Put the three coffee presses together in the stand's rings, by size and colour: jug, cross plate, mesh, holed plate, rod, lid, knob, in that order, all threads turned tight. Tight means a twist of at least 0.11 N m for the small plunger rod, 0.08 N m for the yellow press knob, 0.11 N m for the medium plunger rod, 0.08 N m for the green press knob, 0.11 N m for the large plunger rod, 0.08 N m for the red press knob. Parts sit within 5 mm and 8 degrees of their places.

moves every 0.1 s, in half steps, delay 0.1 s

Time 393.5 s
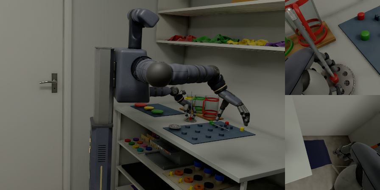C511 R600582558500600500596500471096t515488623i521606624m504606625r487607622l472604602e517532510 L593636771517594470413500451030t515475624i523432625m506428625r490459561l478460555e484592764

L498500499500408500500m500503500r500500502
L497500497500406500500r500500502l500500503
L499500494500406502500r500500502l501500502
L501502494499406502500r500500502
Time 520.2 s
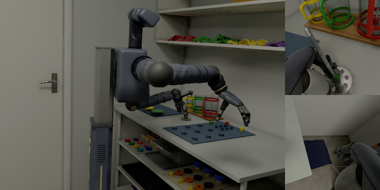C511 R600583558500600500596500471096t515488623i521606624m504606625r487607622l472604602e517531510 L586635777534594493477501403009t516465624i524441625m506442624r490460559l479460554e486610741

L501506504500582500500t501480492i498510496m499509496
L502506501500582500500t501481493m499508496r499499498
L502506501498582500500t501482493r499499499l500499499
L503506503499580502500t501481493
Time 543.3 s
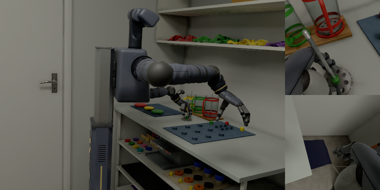C511 R600583558500600500596500471096t515488623i521606624m504606625r487607622l472604602e517531510 L587635776523594475426500433030t515476625i524431626m506431625r490460565l478460557e480601755

L501500494500404500500
L501502494499410502500
L501500494499442502500
L503500495500476502500
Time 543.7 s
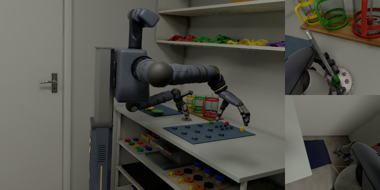C511 R600583558500600500596500471096t515488623i521606624m504606625r487607622l472604602e517532510 L587635776535593496486500401030t515476625i524431626m506431625r490460566l478461559e490613735

L501502498
hold
hold
hold
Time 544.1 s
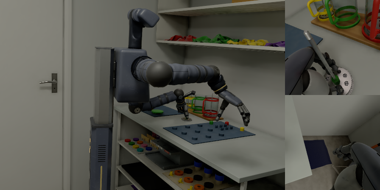C511 R600582558500600500596500471096t515488623i521606624m504606625r487607622l472604602e517532510 L587635776535594500497501400030t515476625i524431626m506431625r490460566l478461559e494613733

Lt500491500i500508500m500507501
Lt500494500i500505500m500504501
Lt501488497i499506498m500504498r500500499l501500499
Lt500495500i500506500m500505500r500500501l501500501
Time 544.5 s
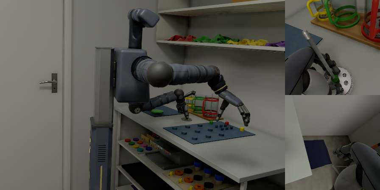C511 R600583558500600500596500471096t515488623i521606624m504606625r487607622l472604602e517532510 L587635776535594499497501400020t515470625i524436626m506435626r490460566l478461559e494613733

Lt500501500m500505500r500500501
Lt499505501i500503501m500503501
Lt500495498i499502499m500501499r500500499
Lt501483495i498506497m500506497r500500497l500500498
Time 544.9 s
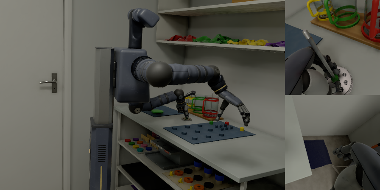C511 R600583558500600500596500471096t515488623i521606624m504606625r487607622l472604602e517532510 L587635776535594499497501400013t515468624i524441626m506439626r490460567l479461560e494613733

Lt503473490i498511495m499510495
Lt503475490i498512495m499512494r500500497l501500497
L500502500t503475490i498513495m499513494r500500497l501500497
L500508500i498511496r500500497
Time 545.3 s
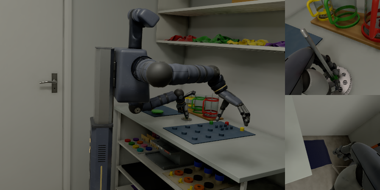C511 R600583558500600500596500471096t515488623i521606624m504606625r487607622l472604602e517532510 L588635776535594500497501400007t515463623i523443624m506439625r490460564l479461558e494613733

L499510502498516500500m500513494r500500497l500500498
L499508504498548500500t503476490i498509497r500500497l500500498e454484548
L499506506500572500500t502478491i498508497m500512495l500500498e439470572
L501506506500580500500t501479491m500511495r500499497l500499498
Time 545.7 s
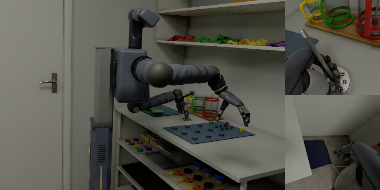C511 R600583558500600500596500471096t515488623i521606624m504606625r487607622l472604602e517532510 L588636776534594494481501402007t516464624i523444624m506440624r490460560l479460555e490612737

L501506506498580500500t501480492i499507497m500511496l500499498
L503506503498582500500m500510496l500499498
L505506503500582500500t500481492r499499498
L505506503500580500500i499506498l500499499
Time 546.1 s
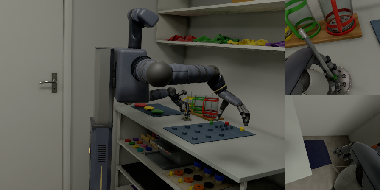C511 R600583558500600500596500471096t515488623i521606624m504606625r487607622l472604602e517531510 L587636776524594476429501430007t516464624i523444624m506440624r490459558l479459552e480601754

L505506505500580500500r500499499
L505506505500582500500t500480492r500498499e554470526
L507506503500582500500t500479492
L506506499500582500500
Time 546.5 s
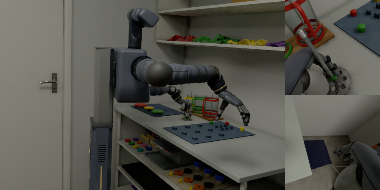C511 R600582558500600500596500471096t515488623i521606624m504606625r487607622l472604602e517532510 L588636777506594467402501482007t516464623i524444624m506440624r490458556l478458551e486591765

L506506499500582500500
L508506498500582500500
L505506497500566500500
L503504497500534502500
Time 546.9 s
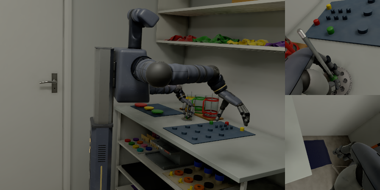C511 R600582558500600500596500471096t515488623i521606624m504606625r487607622l472604602e517532510 L588636777487594469409501541007t516464624i524444624m506440624r490457556l478458551e506585765

Lt500481492i498505498
L500504498500502500500
hold
hold
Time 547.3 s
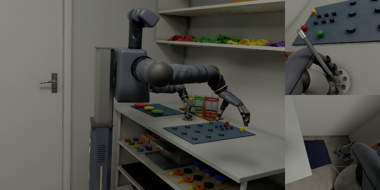C511 R600582558500600500596500471096t515488623i521606624m504606625r487607622l472604602e517532510 L588636776482594472416501554007t516463623i523444624m506440624r490457556l478458551e513582764

L500502498t500489496i499503499m500506498
L500498498t500499500i500501500m500501500
Lt500501500i500499500m500499500
L500498500500494500500t500502500i500497500m500497500
L497498503500462500500t500503500i500496500m500496500
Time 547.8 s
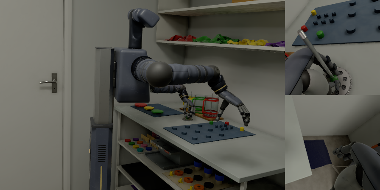C511 R600583558500600500596500471096t515488623i521606624m504606625r487607622l472604602e517532510 L588636776482594472416501555009t516465624i523443625m506439625r490457556l478458551e513582764

L495498505498426500500t500508500i500491500m500492500r500501502l500501501
L493498504498410500500t500509500i500491500m500492500r500502504l501502503
L492498502500406500500m500495500r500501503l501502506
L496500499500408498500i500496501m500499501r500501506l500500504e411534482
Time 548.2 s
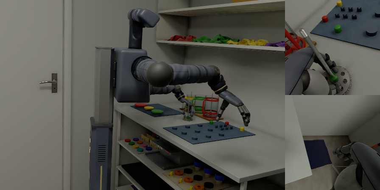C511 R600582558500600500596500471096t515488623i521606624m504606625r487607622l472604602e517532510 L588636777496594466401500512024t516472624i523435625m506431624r490458558l478459552e495588766

L498500499498410499500m500501501l500500502e439546461
L497500497498410500500t500501501r500500504l500500502
L497500497500410500500r500500502e485558438
L497500497500410500500r500500502
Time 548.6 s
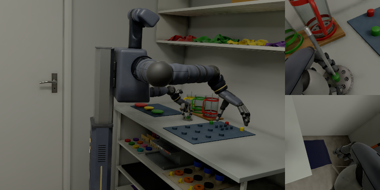C511 R600582558500600500596500471096t515488623i521606624m504606625r487607622l472604602e517531510 L588635777518594471415500447030t515476624i523431626m506430625r490459563l478460557e480596760

L497500497498406500500l500500502
L499500494500404500500r500500502
L500502492500408500500
L503500493500438502500r500501501l501501501
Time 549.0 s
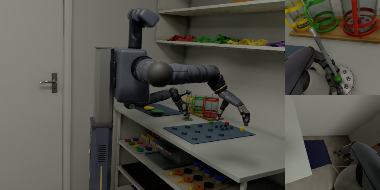C511 R600582558500600500596500471096t515488623i521606624m504606625r487607622l472604602e517532510 L587635777534594490469501405031t515476625i523431626m506431625r490459565l478460559e486610741

L503500495499474502500
hold
hold
hold
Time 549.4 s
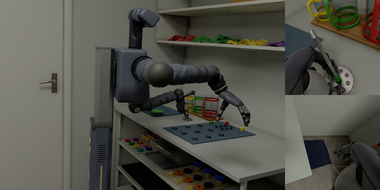C511 R600583558500600500596500471096t515488623i521606624m504606625r487607622l472604602e517531510 L587635777535594499497500400030t515476625i523431626m506431625r490460566l479461560e493613734

hold
Lt500492500i500507500m500507500
Lt500494500i500505500m500504500
Lt500489497i500506498m500505498r500499498l500499499
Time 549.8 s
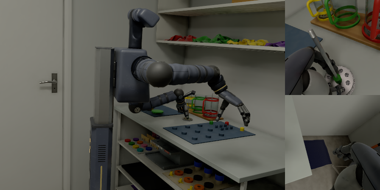C511 R600583558500600500596500471096t515488623i521606624m504606625r487607622l472604602e517531510 L588635777535594499497500400028t515475625i523432626m506432626r490460566l479461560e494613734

Lt500495500i500505500m500505500r500500499
hold
Lt500505501i500498501r500500501l500500501
Lt500497499i500503499m500501499
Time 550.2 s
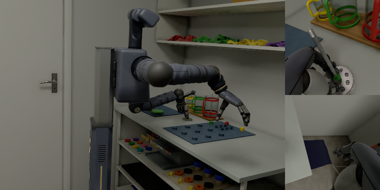C511 R600583558500600500596500471096t515488623i521606624m504606625r487607622l472604602e517531510 L587635777535594499497500400014t515467624i524438626m506439625r490460565l479460559e494613734

Lt501486495i499508497m499505497r500500498l500500499
Lt502475491i498514496m499510495r500500497l501500497
Lt503474490i498515495m499511495
L500502500i497516494r500500497l501500497
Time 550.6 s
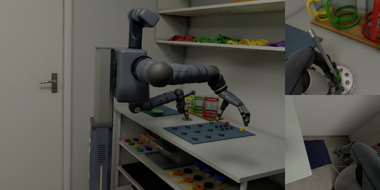C511 R600583558500600500596500471096t515488623i521606624m504606625r487607622l472604602e517531510 L588635777535594499497500400007t514463623i524439625m506444623r490460564l479461558e494613734

L500508500i497519493m500504499r500500497
L500514502500512502500t506486495i496517494m500502500l500500498
L501518504500544502500t503489496i498510497m500502500r500500497l500500498
L501518506499570502500t502491497i498509497m500501500l500500498e440474566
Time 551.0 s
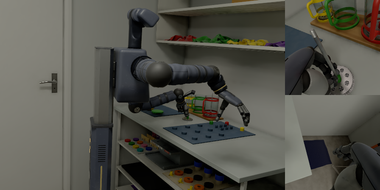C511 R600583558500600500596500471096t515488623i521606624m504606625r487607622l472604602e517531510 L587634777535594498493501400000t515455621i524442625m505449621r490460561l479460555e493613734

L501520504499580502500t500494498i499508498m500500501r500499497l500499498e441460580
L503520503499582502500t499498499i499507498m501498501l500499498e452450581
L504520499499582502500t499501501i499505499m501497502l500499498
L504520499499582504500t499503501i499504499m501496502r499499499
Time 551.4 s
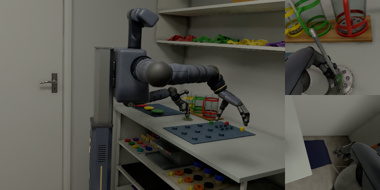C511 R600582558500600500596500471096t515488623i521606624m504606625r487607622l472604602e517531510 L587634778529594481442501419000t516455621i524442625m505449622r491459558l479460553e481604750

L502520500501582504500t498504501r499498500l500499500
L502520500500582502500t497505501i499503499m500496502r499499501l500500501
L502520500499580502500t497505502m500496503r500500503l500501502e550474521
L502520500499580502500t499502501m500497502l501501503
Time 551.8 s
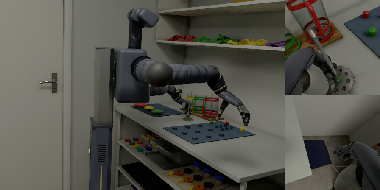C511 R600583558500600500596500471096t515488623i521606624m504606625r487607622l472604602e517532510 L588634777513594469406502466000t516458622i524442625m506447622r490458558l478459552e482591764

L501520498500582502500t499498500i499505499m500500501l501500501
L501520496501584504500t499499500r500500499
L501520494501584504500t499500500i499505499m500499500
L499520494500570502500t498502501i499504499r500500499
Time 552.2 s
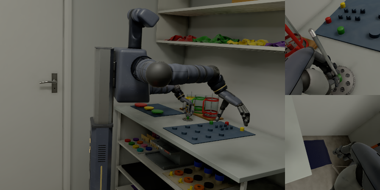C511 R600582558500600500596500471096t515488623i521606624m504606625r487607622l472604602e517531510 L589634778493594467403501525000t517458623i524441626m506446624r490458560l479459554e501586766

L497518497500540502500t498502501i500503499m500498501r500500501
L493518497t497502501m500497501l500501501
Lr500501502l500501502
Lt498503501i499502500r500501502l500501502
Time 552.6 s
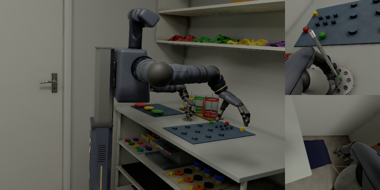C511 R600583558500600500596500471096t515488623i521606624m504606625r487607622l472604602e517532510 L589634777483594471416502555002t518460623i524441626m506445624r490458560l479460554e515581764

Lt498504501i499502500r500500502
L496512499t498508501i499499500m501495501r500500502l501500502
L494508499t498513501i500493499m501490501r500500502l501501502
L494504501t498514501i500490500m500488501r500500502l500500503
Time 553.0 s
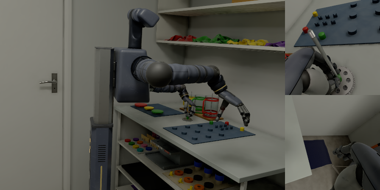C511 R600583558500600500596500471096t515488623i521606624m504606625r487607622l472604602e517532510 L589634777483594471416501555005t517462624i524441626m506443624r490459562l479461556e514581764

L496498501i500490500m500491500r500500502l500500502
L498494500i500493500r500500502
L500496500502488500500i500498500l500500501
L499500502500454500500r500501501
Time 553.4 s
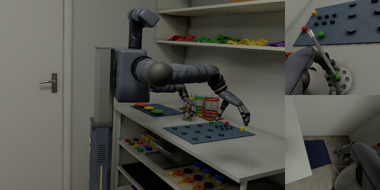C511 R600582558500600500596500471096t515488623i521606624m504606625r487607622l472604602e517532510 L588634777482594471416501555030t515475624i524430625m506431625r490459565l479461559e513581765

L495504503500422500500i500501500
L490502502500408500500i500501500
L492502500500406498500
L495502495498408499500e416538477
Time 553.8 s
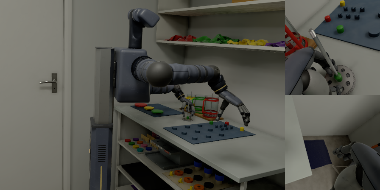C511 R600582558500600500596500471096t515488623i521606624m504606625r487607622l472604602e517532510 L588634778497594467400500508031t515476624i524430625m506431625r490460566l478461560e493588766

L497502495498410499500e445550458
L497504497498412500500
L497502497500412500500
L499504496500408500500e517570418
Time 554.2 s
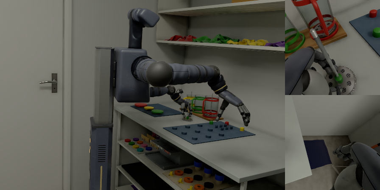C511 R600583558500600500596500471096t515488623i521606624m504606625r487607622l472604602e517531510 L588635777519594472417500444031t515476624i524430625m506431625r490460566l478461560e480597759

L499504496500406500500
L501504496498404500500
L501504494498410500500
L503504493500444502500
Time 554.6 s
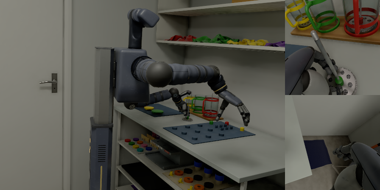C511 R600582558500600500596500471096t515488623i521606624m504606625r487607622l472604602e517532510 L587635777534593490472500404031t515476624i524430625m506431625r490460566l478461560e487610741

L503502495
hold
hold
L502502491
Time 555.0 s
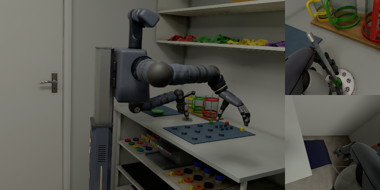C511 R600583558500600500596500471096t515488623i521606624m504606625r487607622l472604602e517532510 L588636777535594499496501400031t515476625i524430625m506431625r490460566l478461560e493613734

L505502485
L504500489
hold
L500500500
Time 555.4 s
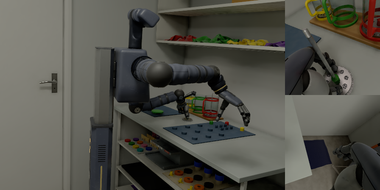C511 R600583558500600500596500471096t515488623i521606624m504606625r487607622l472604602e517532510 L588636775535594499496500400031t515476625i524430625m506431625r490460566l478461560e494613733

hold
hold
hold
hold
L499500502
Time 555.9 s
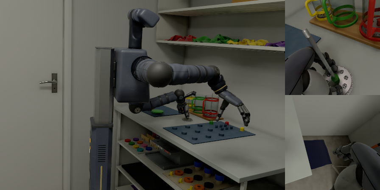C511 R600583558500600500596500471096t515488623i521606624m504606625r487607622l472604602e517532510 L588636775535594499496500400031t515476625i524430625m506431625r490460566l478461560e494613733

hold
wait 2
Lt500494500i500505500m500504500
hold
Li500505500m500504500
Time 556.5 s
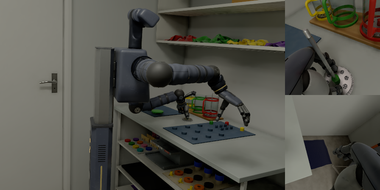C511 R600583558500600500596500471096t515488623i521606624m504606625r487607622l472604602e517532510 L588636775535594499496500400029t515475625i524431626m506431625r490460566l478461560e494613733

Lt500495500i500506500m500504500
Lt500496500i500505500m500504500
Lt500495500i500506500m500504500
Lt500500499i500506500m500504500
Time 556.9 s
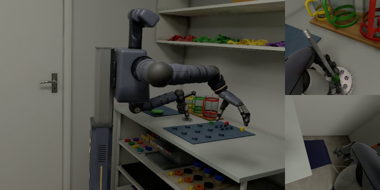C511 R600583558500600500596500471096t515488623i521606624m504606625r487607622l472604602e517532510 L588636775535594499496500400016t515468625i524439626m506437625r490460566l478461560e494613733

Lt500501500m500504501
Li500500499m500504500
Lt501494498i499504498m500501499
Lt502484495i498508497m500504497r500499498l501500498
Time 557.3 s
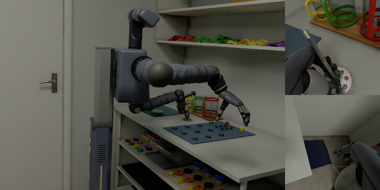C511 R600583558500600500596500471096t515488623i521606624m504606625r487607622l472604602e517532510 L588636775535594499496500400012t515469625i524442626m506441626r490460566l478461560e494613733

Lt502482494i498510497m499505497r500500497
L500504498t502481493i498511496m499508496l501499497
L500512498t503478492i497512496m499510496r500500497
L500516500500512500500t504476491i497513495m500511495r500500497l501500498
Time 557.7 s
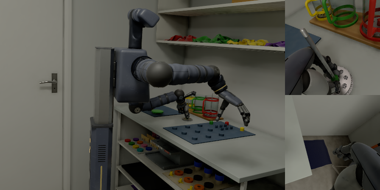C511 R600583558500600500596500471096t515488623i521606624m504606625r487607622l472604602e517532510 L588636775535594499496500400008t514466624i524444625m506441624r490460563l479461557e494613733

L499516502498534500500t504473489i497513495m500513494r500500497l500500498e465488533
L499514504499550502500t504471486i497515493m500514492r500500497l500500498e453480552
L501514504499556502500t504468484i496517492m499516492l500500498
L501512504498558500500t502468485m499515493r500499497l500499498
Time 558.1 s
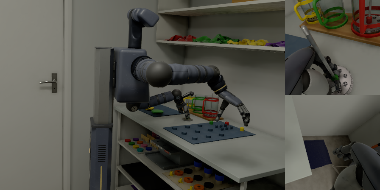C511 R600583558500600500596500471096t515488623i521606624m504606625r487607622l472604602e517531510 L588637775534594492475501403007t517465624i524444625m507442624r490460560l479460555e488611739

L503512503498558500500l500499498
L502512501500558502500t499468484m499514493l500499498
L500512502500558502500t498468485i498517493m498513494r499499499
L500512502498558500500t497470486i499516493m498512494r499499499l500499499
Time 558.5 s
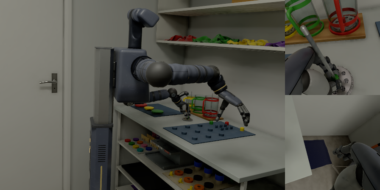C511 R600583558500600500596500471096t515488623i521606624m504606625r487607622l472604602e517531510 L588637776527594479437501422007t519466624i522444625m507443624r491459557l479459552e481603751

L500512502498558500500
L500512502499558502500t496471487i498515494m500510495r500499499
L501512504500558502500t495472487i497512495r500498499
L503510503500558502500
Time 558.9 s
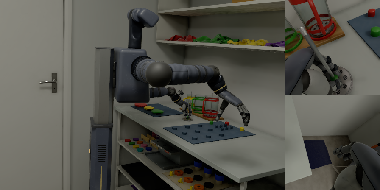C511 R600582558500600500596500471096t515488623i521606624m504606625r487607622l472604602e517531510 L589637776516594470410501456005t520465624i524446625m505443623r490458556l478458551e481594762

L502510501499558502500
L504510501498558500500t494472487m500512495
L504510499498558500500
L503510497499558502500t493472486
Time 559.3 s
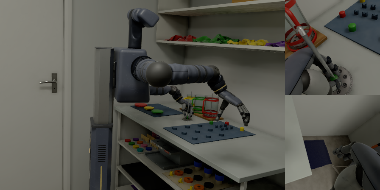C511 R600582558500600500596500471096t515488623i521606624m504606625r487607622l472604602e517531510 L589637776502594467400501496005t520464623i525446625m505442623r490457556l478458551e490589766

L503510497499558502500
L503510497499546502500
L501510498499524502500t493472487m501513495
hold
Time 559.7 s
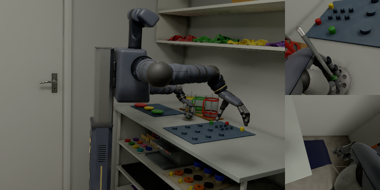C511 R600583558500600500596500471096t515488623i521606624m504606625r487607622l472604602e517531510 L589637776489594468406501534005t518464623i524447624m504442623r490457556l478458551e504586765

Lt493471486
hold
Lt494473487i497509496m501512495
hold
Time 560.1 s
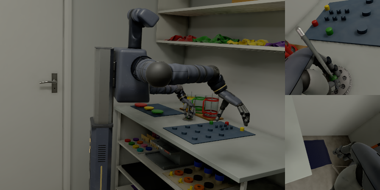C511 R600582558500600500596500471096t515488623i521606624m504606625r487607622l472604602e517531510 L589637776489594469407501537005t516464623i524447624m505441624r490457556l478458551e506585765

Lt495475488m501512495
hold
Lt496475488m499515493
L498510499t497486495i499505498m500509497
L498506499t500499500i500501500m500501500
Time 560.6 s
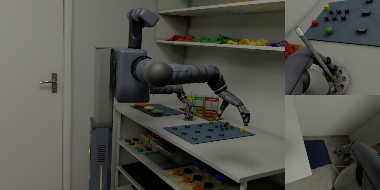C511 R600582558500600500596500471096t515488623i521606624m504606625r487607622l472604602e517531510 L589637776488594468407501537005t514463623i524448624m506440624r490457556l478458551e506585765

L498504500t500501500i500498500m501499500
L498500500t500502500i500497500m500497500
L498498499500500500500t500503499i500496499m500496500
L500496500t500507500i501489500m500493500r500501502l500501501
